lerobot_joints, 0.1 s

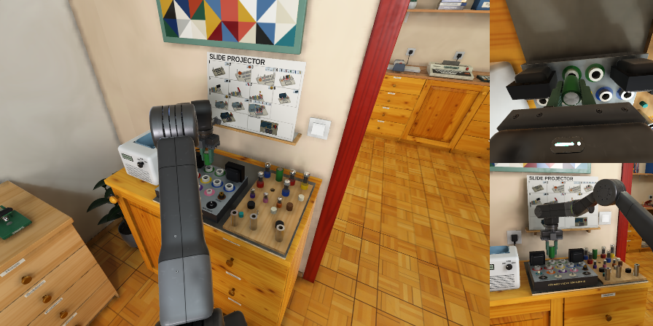R joints 11 63 36 0 81 39, 745 -200 119, 0 0 -100, -76 -65 0, 30. Torso joints 480. Base. Camera -86 -34 689, 75 -31 -58, -38 -92 0
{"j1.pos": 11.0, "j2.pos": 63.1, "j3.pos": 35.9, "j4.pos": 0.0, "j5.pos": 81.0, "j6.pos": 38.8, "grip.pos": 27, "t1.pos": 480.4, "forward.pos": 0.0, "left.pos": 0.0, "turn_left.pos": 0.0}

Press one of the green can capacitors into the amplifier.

{"j1.pos": 11.0, "j2.pos": 63.5, "j3.pos": 36.5, "j4.pos": 0.0, "j5.pos": 79.9, "j6.pos": 38.8, "grip.pos": 0, "t1.pos": 480.4, "forward.pos": 0.0, "left.pos": 0.0, "turn_left.pos": 0.0}
